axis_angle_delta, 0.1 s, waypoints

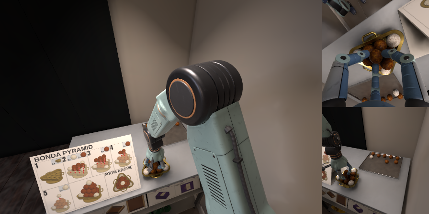R 381 31 87, 0 -1 -100, 94 35 0, 33, tips 0 -24 146, 21 12 146, -22 13 146. Base. Camera 49 170 739, 72 -37 -59, -46 -89 0

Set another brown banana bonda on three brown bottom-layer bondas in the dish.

position: 0.0 -0.1 1.3; rotation: 0.58 -0.23 0.78 0.6; gripper: 4.7; thumb: 0.0 -0.7 0.0; index: 0.6 0.4 0.0; middle: -0.6 0.4 0.0
base: 0.0 0.0 0.0
